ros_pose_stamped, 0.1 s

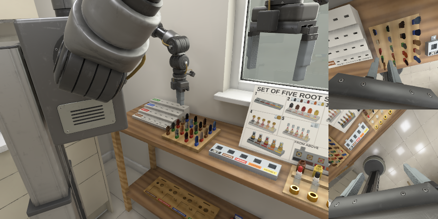R 430 -324 471, 0 0 -100, 0 -100 0, 110. L 491 251 177, 0 0 -100, 0 -100 0, 25. Base. Camera 54 -639 584, 33 85 -41, 92 -38 -6
right_pose: {position: {x: 0.4303, y: -0.3244, z: 0.4713}, orientation: {x: -1.000, y: 0.000, z: 0.000, w: 0.001}}
right_gripper: {position: 0.1100}
left_pose: {position: {x: 0.4913, y: 0.2513, z: 0.1772}, orientation: {x: 1.000, y: 0.000, z: -0.001, w: 0.001}}
left_gripper: {position: 0.0249}
base: {forward: 0.0000, left: 0.0000, turn_left: 0.000}

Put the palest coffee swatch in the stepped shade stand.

right_pose: {position: {x: 0.4303, y: -0.3244, z: 0.4714}, orientation: {x: -1.000, y: 0.000, z: 0.000, w: 0.001}}
left_pose: {position: {x: 0.5065, y: 0.2725, z: 0.1555}, orientation: {x: 0.989, y: 0.146, z: -0.001, w: 0.001}}
